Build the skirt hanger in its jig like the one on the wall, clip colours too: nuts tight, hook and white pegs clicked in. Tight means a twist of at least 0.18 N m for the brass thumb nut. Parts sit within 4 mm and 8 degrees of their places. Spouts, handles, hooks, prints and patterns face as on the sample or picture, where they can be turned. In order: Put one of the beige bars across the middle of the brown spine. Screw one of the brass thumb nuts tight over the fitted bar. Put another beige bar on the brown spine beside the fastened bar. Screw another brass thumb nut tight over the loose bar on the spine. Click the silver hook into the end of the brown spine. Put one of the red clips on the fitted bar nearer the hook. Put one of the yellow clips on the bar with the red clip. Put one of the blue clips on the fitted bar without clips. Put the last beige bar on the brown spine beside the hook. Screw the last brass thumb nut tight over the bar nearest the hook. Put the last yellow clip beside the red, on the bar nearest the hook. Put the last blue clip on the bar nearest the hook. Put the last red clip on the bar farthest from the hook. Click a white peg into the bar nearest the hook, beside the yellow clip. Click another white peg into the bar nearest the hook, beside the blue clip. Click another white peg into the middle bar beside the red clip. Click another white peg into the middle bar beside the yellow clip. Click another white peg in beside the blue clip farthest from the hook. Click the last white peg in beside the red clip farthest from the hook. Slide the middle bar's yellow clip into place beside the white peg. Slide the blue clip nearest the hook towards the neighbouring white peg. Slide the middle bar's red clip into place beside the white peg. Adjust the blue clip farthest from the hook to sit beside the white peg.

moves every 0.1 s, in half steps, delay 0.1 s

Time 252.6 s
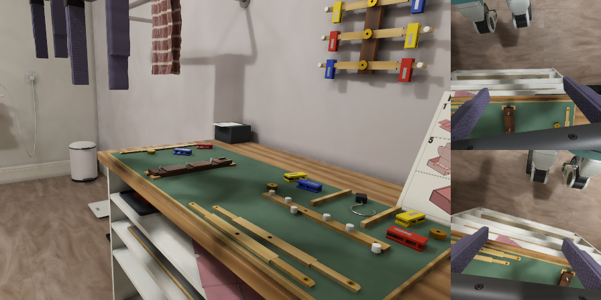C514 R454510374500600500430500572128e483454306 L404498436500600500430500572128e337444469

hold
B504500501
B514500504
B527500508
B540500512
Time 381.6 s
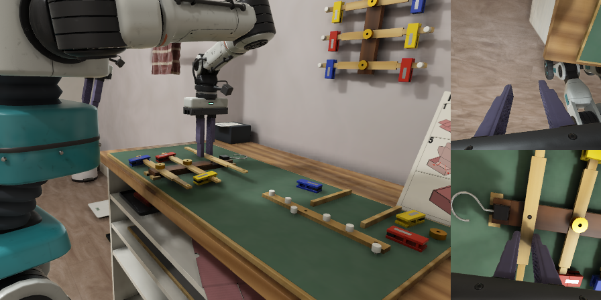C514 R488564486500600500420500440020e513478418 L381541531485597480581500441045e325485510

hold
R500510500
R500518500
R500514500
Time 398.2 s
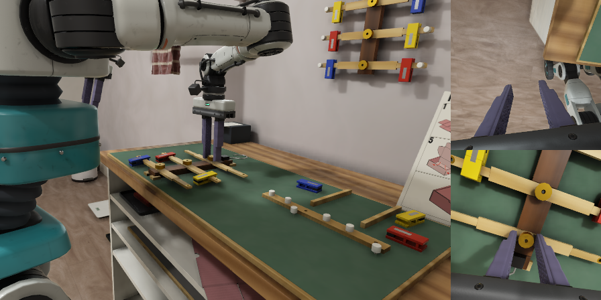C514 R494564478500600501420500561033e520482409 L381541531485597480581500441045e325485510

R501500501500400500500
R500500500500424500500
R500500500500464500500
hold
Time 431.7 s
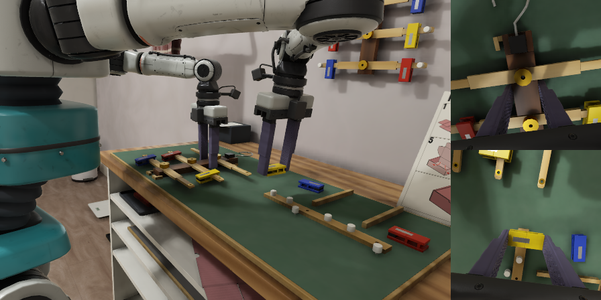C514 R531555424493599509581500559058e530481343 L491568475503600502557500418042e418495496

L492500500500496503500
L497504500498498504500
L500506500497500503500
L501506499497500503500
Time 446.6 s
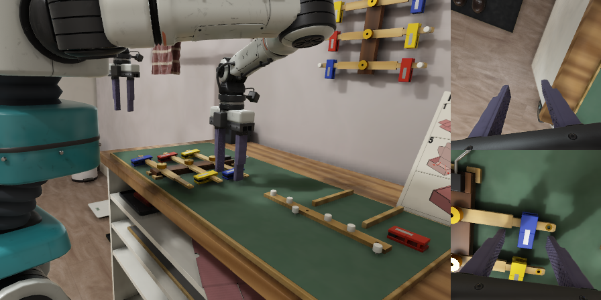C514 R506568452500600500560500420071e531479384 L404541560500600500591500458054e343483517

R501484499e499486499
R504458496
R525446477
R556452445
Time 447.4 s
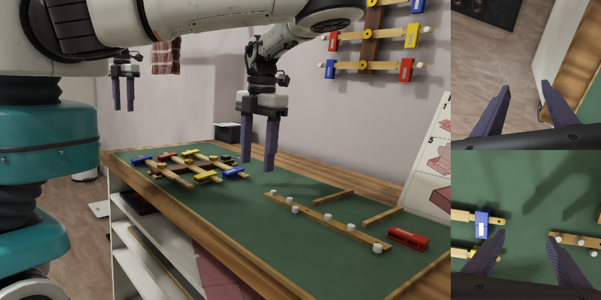C514 R525557433500600501560501420071e533476362 L404541560501600500591499458054e343483517

R592504408e484512416
R592504408e481520422
R592506408e480520431
R591506410e479516443
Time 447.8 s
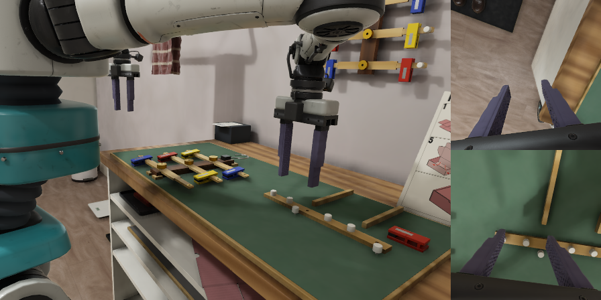C514 R545558413500600500561500420071e530480342 L404541560501600500591499458054e343483517

R591504410499498499500e479512451
R591504410
R591504410
R589504408
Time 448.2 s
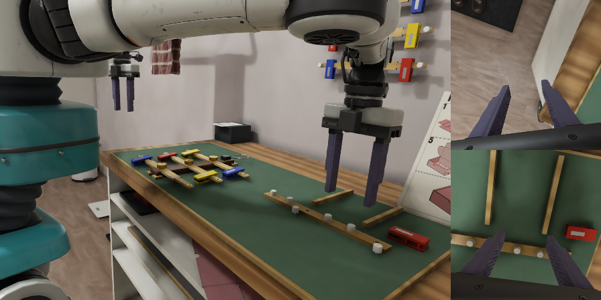C514 R566559393500600500561500421071e525484331 L403542560501600500591499458054e343484517

R581504419499498499500
R563504438
R539502463
R517500486
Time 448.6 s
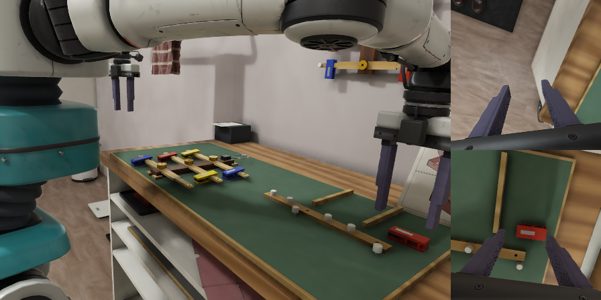C514 R582559377499600500562500421071e524485329 L404541560501600500591500458054e343484517

hold
hold
hold
R500522500
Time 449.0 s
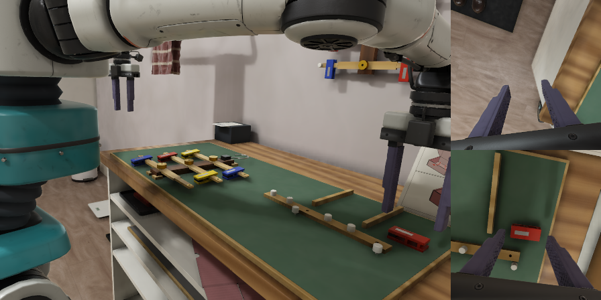C514 R583559376500600500562500421071e524485329 L404541560501600500591500458054e343484517

R500544500
R500548500
R500540500
R500522500
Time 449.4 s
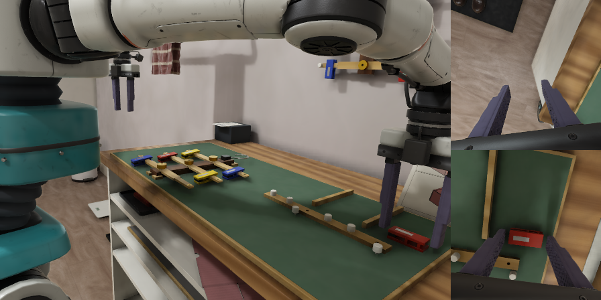C514 R583568376500600499562500421071e525486330 L404541560500600500591500458054e343484517

hold
hold
R500500500501500499480
hold
hold
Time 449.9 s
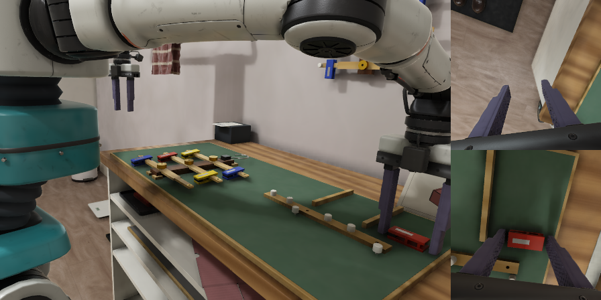C514 R583570376500600500562500421071e525486330 L404542560501600500591500458054e343484517

hold
hold
hold
R500496500
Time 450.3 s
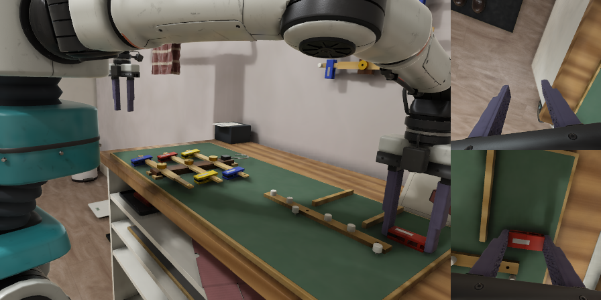C514 R583570376501600500562500421058e525486330 L404541560501600500591500458054e343484517

R499472501499498501492
R491446505500496500500
R457440518500480500500
R418448533500464503500
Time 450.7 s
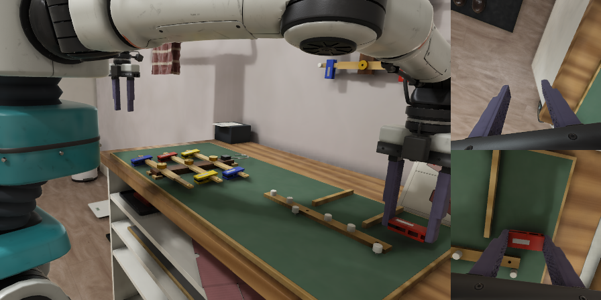C514 R582564377501600500563500422058e524486329 L404542561500600500591500458054e343484517

R397470542499452501500
R387494549499448501500
R379506550500446503500
R378506551501444504500
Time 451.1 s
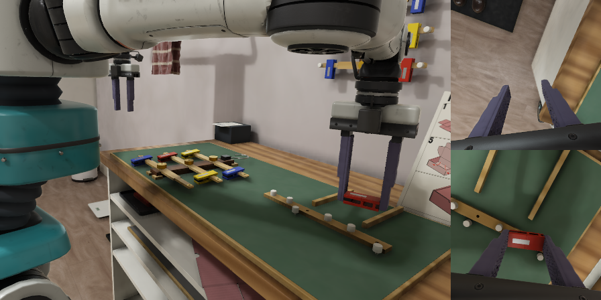C514 R561557385501600499585498447058e520487322 L403541560500600500591500458054e343484517

R379506550501444504500
R381506551500446503500
R379506553500446503500
R378506551500444503500e524480540 Le501500499
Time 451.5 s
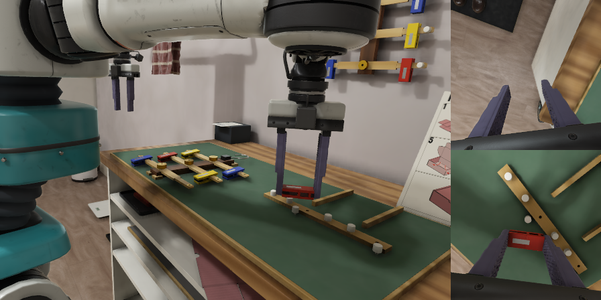C514 R535557396501600500599499486058e520487322 L404541560500600500591500458054e343484517

R378506551500444503500e531474556
R379506553501446501500e536468576
R378506551500446503500e538468596
R384504548500448503500
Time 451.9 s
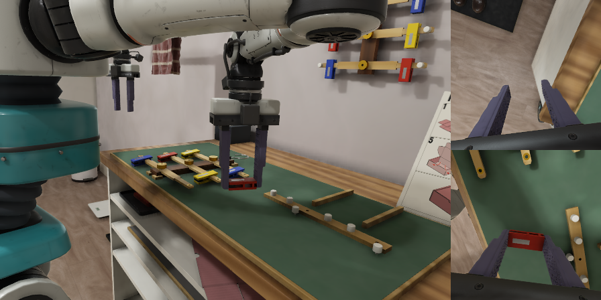C514 R509559407502600500596498528058e527482335 L403542560500600500591500458054e343484517

R402506539501456504500
R428504529501468504500
R460504516500484503500
hold
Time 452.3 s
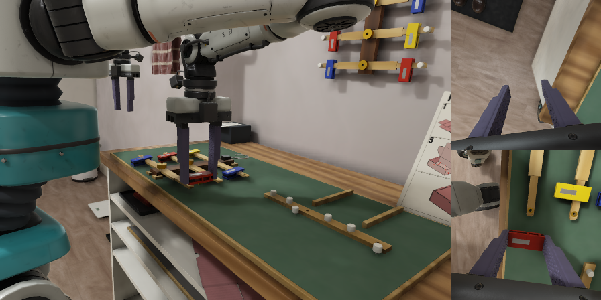C514 R488559415501600500582499558058e532477357 L404541561500600500591500458054e343485517

R499500501
hold
R500504500
R500522500500498500500
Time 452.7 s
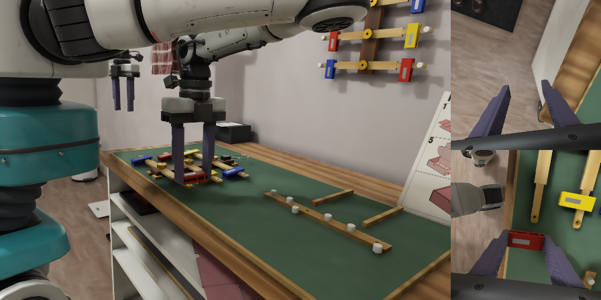C514 R486560416500600500581500559058e532477359 L404541560500600500591500458054e343485517

R499538501
R496538507500500500500
R493530510
R488516517
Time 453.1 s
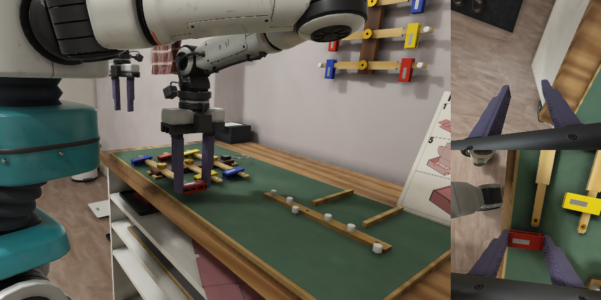C514 R486566417500600500580500560058e533480362 L404541560500600500591500458054e343485517

R485504522
R476500533
R469498543e493490572
R467498544
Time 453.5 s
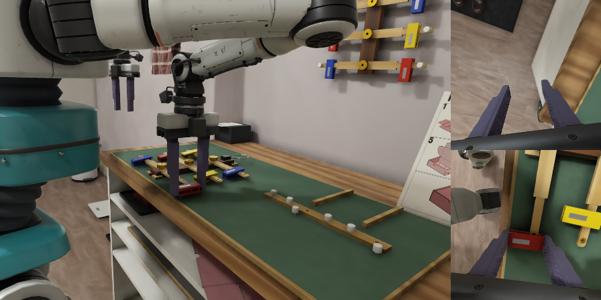C514 R482568422500600500580500560058e533480371 L404541560500600500591500458054e343485517

R470500539
R481500523
R494500508
hold
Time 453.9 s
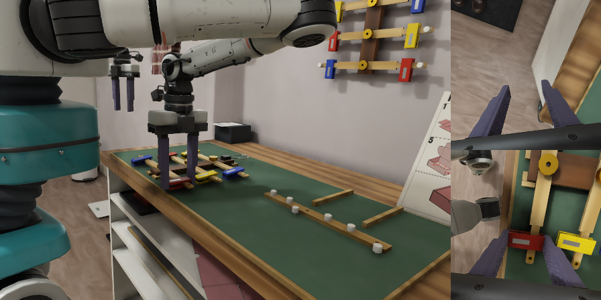C514 R476568429500600500580500560058e531479384 L404542561500600500591500458054e343484517

hold
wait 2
R500500500500500500510
R500500500500500500509
hold
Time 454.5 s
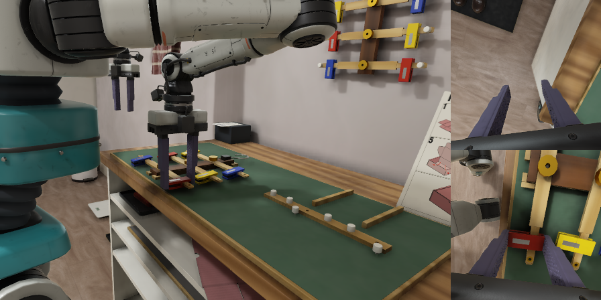C514 R476568430500600500580500560058e531479383 L404541560500600500591500458054e343484517

hold
hold
hold
R501486499
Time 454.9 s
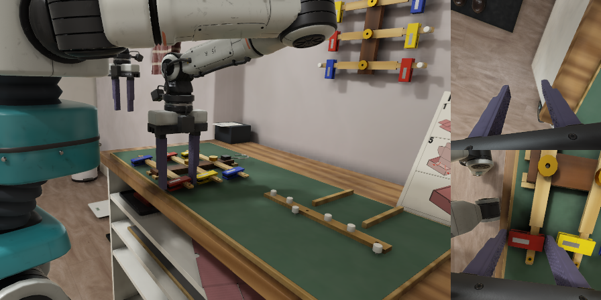C514 R476568430500600500580500560067e531479383 L404541560501600500591500458054e343484517

R503462500
R524450497
R564452489
R594468486
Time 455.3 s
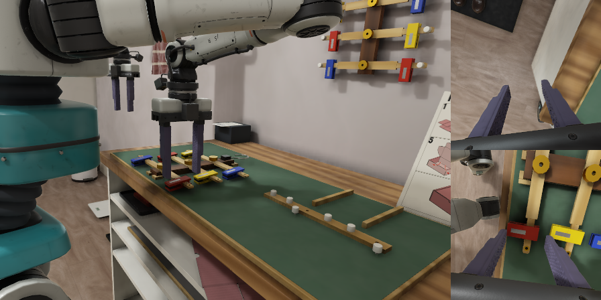C514 R480560429500600500580500560067e532476379 L403542561501600500591499458054e343484517

R610488482
R614502481e499510414
R615508480e494510429
R614508481e493512443
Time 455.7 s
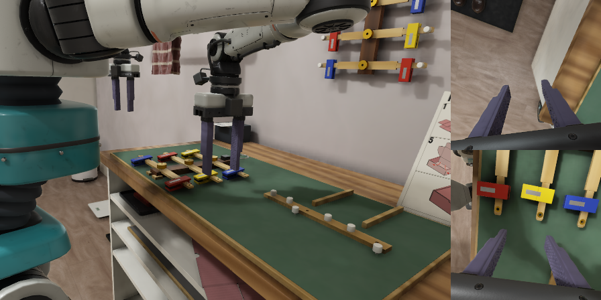C514 R504558425499600500580501559067e533477359 L404542560501600500591499458054e343484517

R612508483e493510454
R600506484
R577504488
R548502493
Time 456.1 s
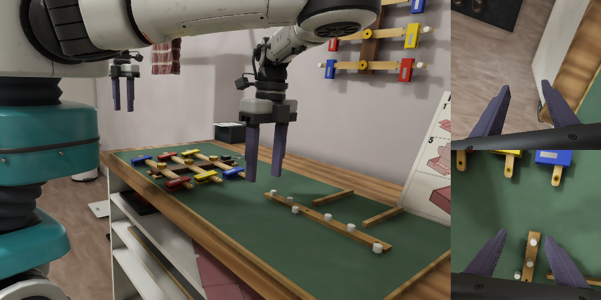C514 R527559422499600500580501559067e531479348 L404542560501600500591500458054e343484517

R520502498
hold
hold
hold
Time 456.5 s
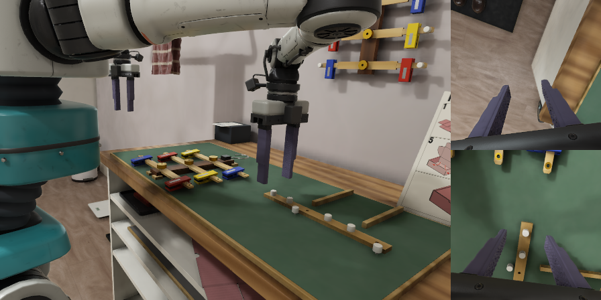C514 R531559421500600500580500560067e531480347 L404541561501600500591500458054e343484517

R500518500500500500460
R500536500
R500540500
R500532500
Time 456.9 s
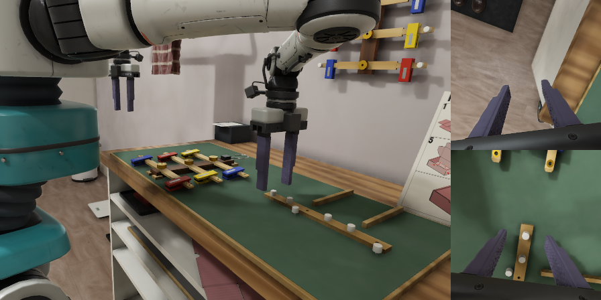C514 R531564421500600500580500560061e531481348 L404541560500600500591500458054e343484517

R500518500
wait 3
R500500500
hold
hold
R500500500500500500473
hold
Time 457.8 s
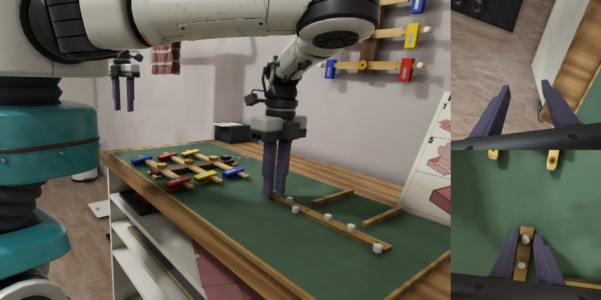C514 R531568421500600500580500560027e531482348 L404541560501600500591500458054e343484517

hold
hold
hold
hold
R499486501
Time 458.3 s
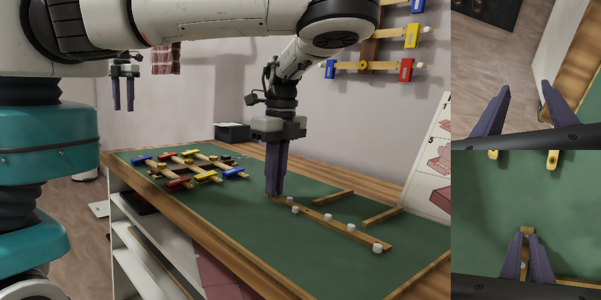C514 R531568421500600500580500560012e531482348 L404541560500600500591500458054e343484517

R497458503
R484440523
R461440558e508468555
R443456589e511468591
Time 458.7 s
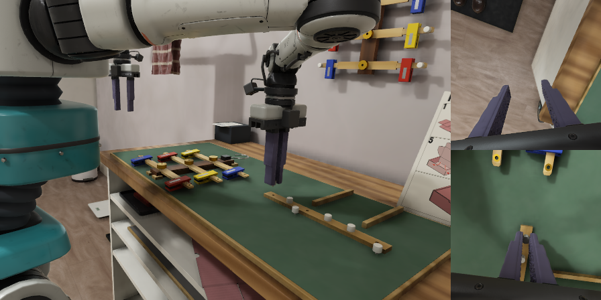C514 R530560423500600500580500559012e531480349 L404541560500600500591500458054e343484517

R434480602e506476609
R429498605e497484617
R430500607e488488616
R430500607e478492617
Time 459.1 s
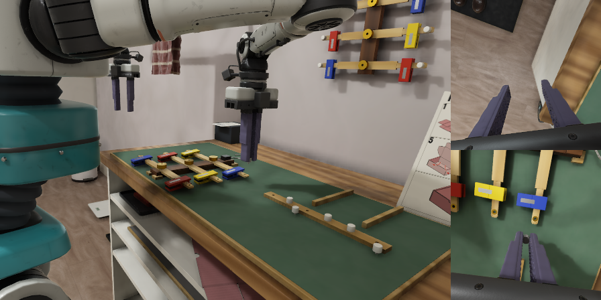C514 R516554444500600499580501560012e532475373 L404542560500600500591500458054e343484517

R430500607
R428500608
R430500607
R431500608
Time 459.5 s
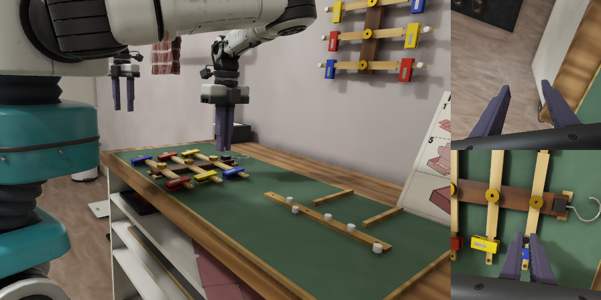C514 R500554468500600499580501559012e525474399 L404541560500600500591500458054e343484517

R430500607
R430500607
R433500607
R442500593
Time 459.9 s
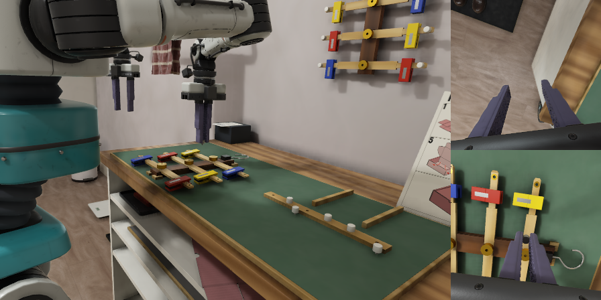C514 R484554491499600499580501559012e509477422 L404541560500600500591500458054e343484517

R454500573
R473500547
R492500521
hold
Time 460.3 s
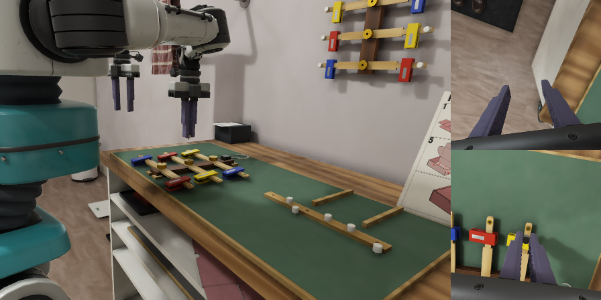C514 R473554508500600499580501559012e490481435 L403542561500600500591500458054e343484517

hold
hold
hold
hold
